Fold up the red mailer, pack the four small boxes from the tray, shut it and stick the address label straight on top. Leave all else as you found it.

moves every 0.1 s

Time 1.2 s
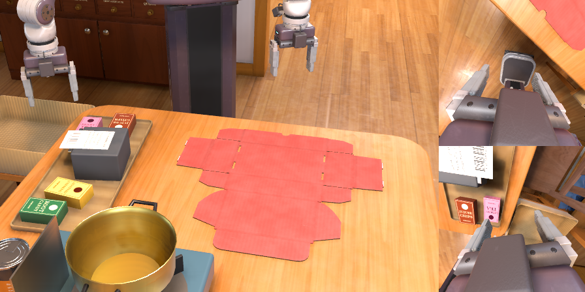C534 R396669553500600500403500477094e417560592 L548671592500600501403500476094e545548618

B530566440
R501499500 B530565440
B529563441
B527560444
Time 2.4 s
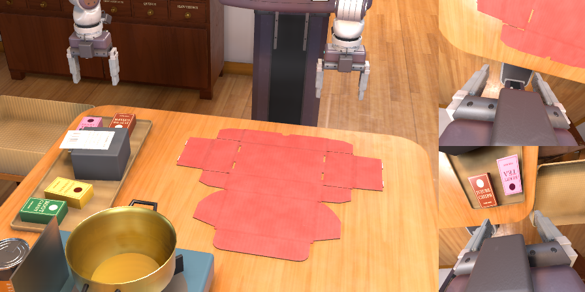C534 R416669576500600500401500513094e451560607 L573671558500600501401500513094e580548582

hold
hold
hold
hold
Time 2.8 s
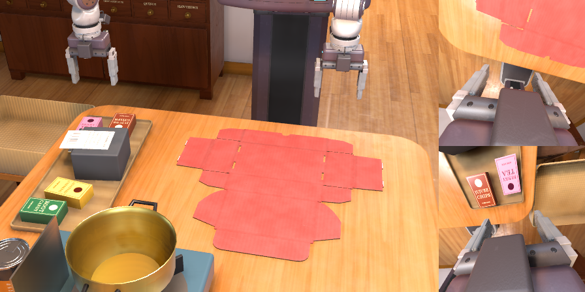C534 R415669577500600500401500513094e451560607 L572671559501600501401500513094e580548582

L503500500
hold
hold
R504499499500499500460 L499500499500502500500
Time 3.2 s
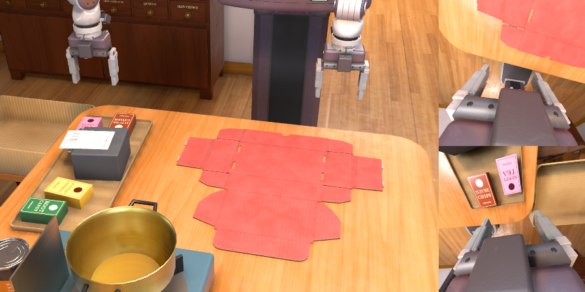C534 R416669577500600500401500513094e451560607 L572671559500600501401500513094e580548582

R523500488499492501460 L493501488500513500500
R544501477497485503460 L487503477500525500500
R556502472497482504489 L484506471500531500500
R559502473497481503500 L482507470499533501500
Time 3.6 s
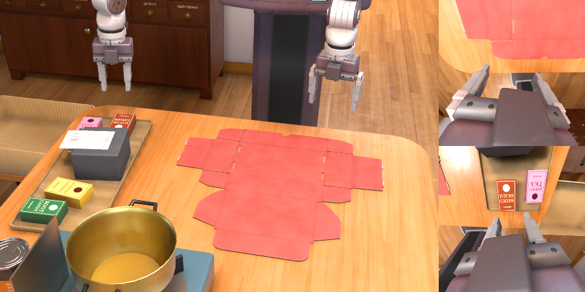C534 R434670567496600497400496492050e460557602 L567673549501600502412500547094e577552579

R559503477496481502500 L481508470499533501500
R559504482496480502500 L480509472499532500500
R562505485496479502500 L479510472499533500500
R562506488496479502500 L479511472499532501500
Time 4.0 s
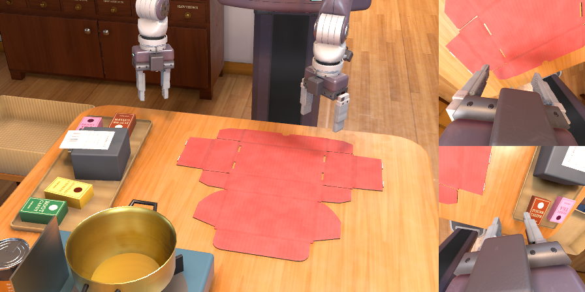C534 R458672559494599490407491464050e474554595 L558677537501600501443500582094e573561574

R564507492495479502500 L479512472499532501500
R563507496495479502500 L479513473499532500500
R563508501495479501500 L478514473499532500500
R564509505495478501500 L476515473499533501500
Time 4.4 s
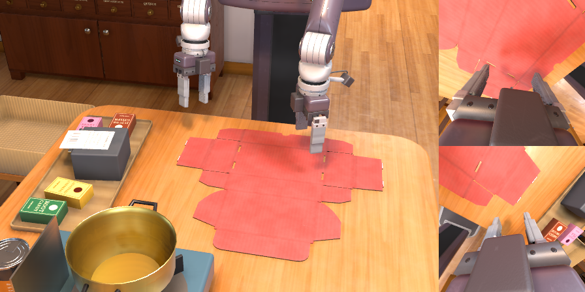C534 R481675558495598483420486442050e490554592 L550682526501600501481499598094e568574569

R564510510494477501500 L476515474499532501500
R565510514494477501500 L478514476499530501500
R564511520494476501500 L486509484499519501500
R561512523494475500500
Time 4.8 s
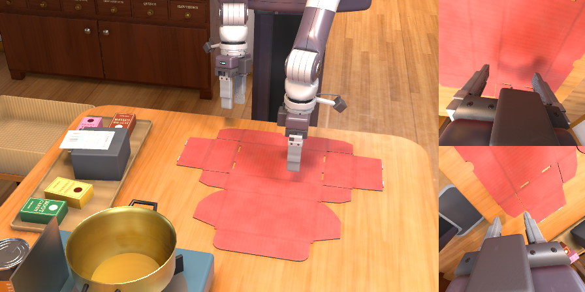C534 R509681565501596473447477418050e506556591 L541688516500600501521499598094e565589567

R558512528493475500500 L499499500498501500500
R554513532493475499500e540516503
R551514536493474499500e541520505
R546514535494475499500
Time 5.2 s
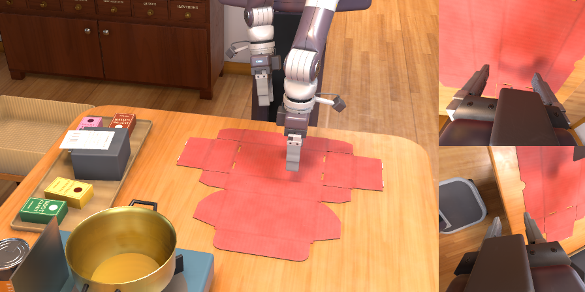C534 R531686578511593466479469407050e524562593 L541688517500600500522500598094e565589567

R529508523496484499500
R511503510
hold
hold
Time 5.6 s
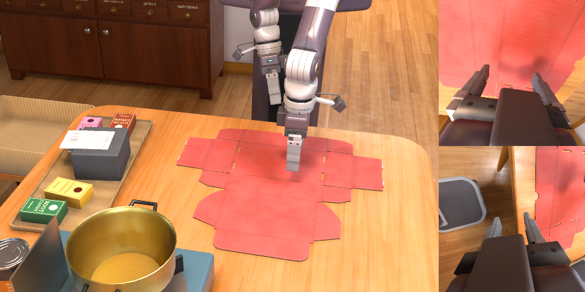C534 R536688582515592465488466407050e531566596 L541688516500600500521500598094e565589567

hold
hold
R501498501
R501498501 L501498501
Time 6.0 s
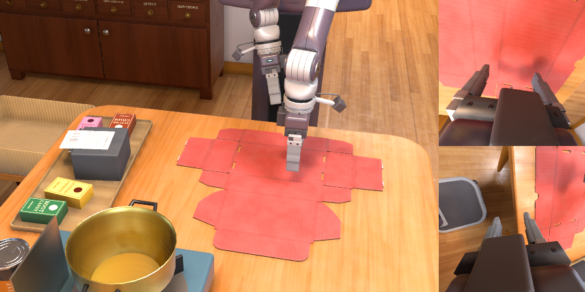C534 R536688582515592465488467407050e530566596 L541688516500600500521500598094e565589567

hold
hold
hold
L500515497
L500529493
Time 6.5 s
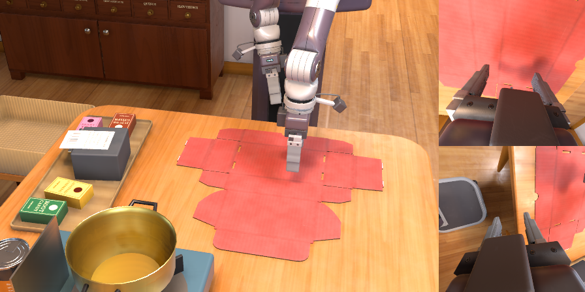C534 R536688582515592465488467407050e531566596 L541690516500600500521500598094e565592567

L501529495
L501518498
L500508500
hold
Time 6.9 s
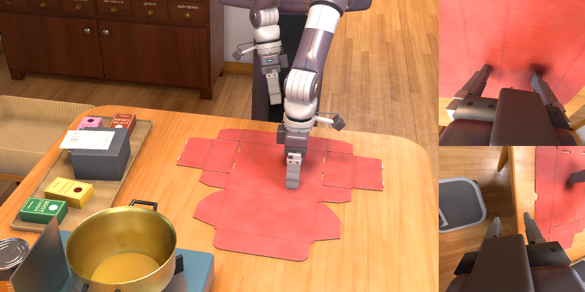C534 R536688582515592465488467407050e531566596 L541699514500600500521500598094e565603567

hold
hold
L500502501
L500503501
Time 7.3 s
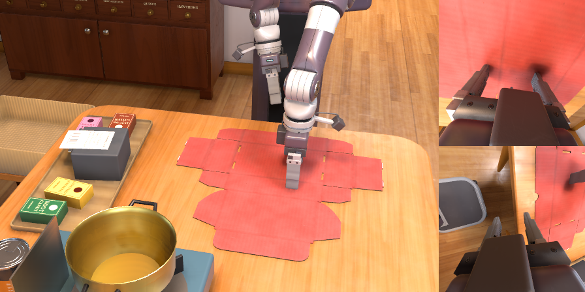C534 R536688582515592465488467407050e531566596 L541699514500600500522500598094e565604567

L500504501
hold
hold
hold
L501504503
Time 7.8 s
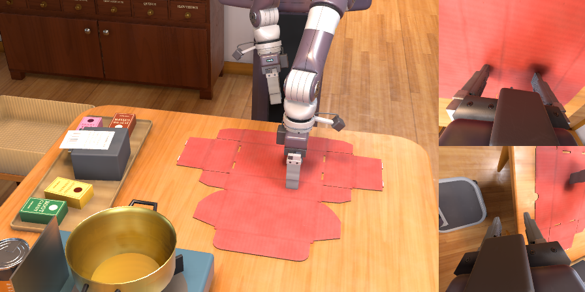C534 R536688582515592465488467407050e531566596 L541699514500600501522499598094e565604567

L504505515499499501500
L507505529500497501500
L510505540500496500500
L511505543500497500500
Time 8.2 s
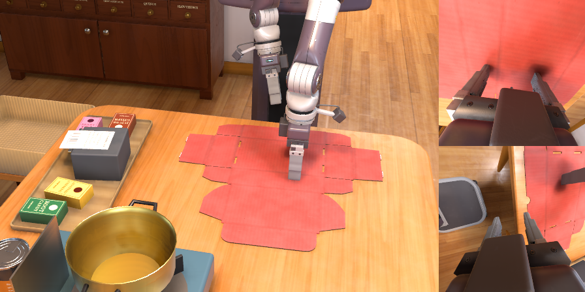C534 R536688582515592465488467407050e530566596 L544699525500600500518500598093e565593568

L512505543500497500500
L511505540500497500500
L508505529500497500500
L505504518
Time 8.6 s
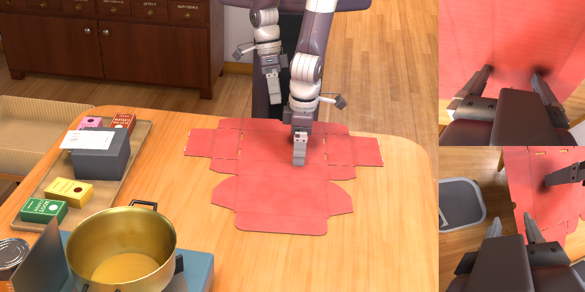C534 R536688582515592465488467407050e530566596 L547699537500600501514499599093e564583571

L501498501
L498491487
L496491478
L497497480
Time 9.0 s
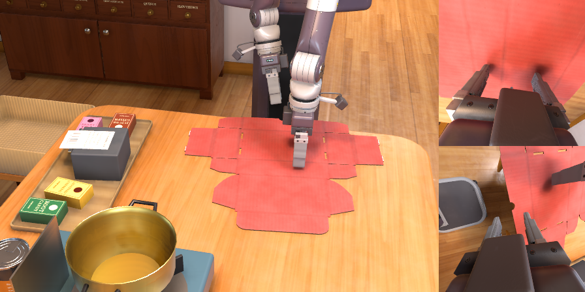C534 R536688582515592465488467407050e530566596 L546697531500600501514499599094e565583570

L498505489
L499510496
L500508500
hold
